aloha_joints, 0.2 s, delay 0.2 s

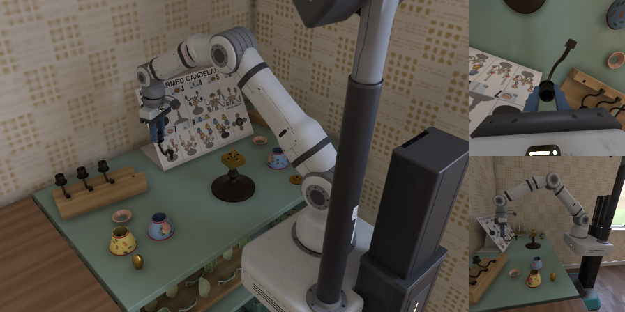R joints -8 45 76 0 58 -15, 702 95 162, 1 0 -100, -40 92 0, 28. Torso joints 478. Base. Camera -419 694 928, 64 -53 -56, -64 -77 -1
[-0.147, 0.784, 1.329, 0.001, 1.016, -0.263, 0.25, 0.478, 0.000, 0.000, 0.000]

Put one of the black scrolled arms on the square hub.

[-0.015, 0.592, 1.608, 0.001, 0.932, -0.437, 0.00, 0.478, 0.000, 0.000, 0.000]
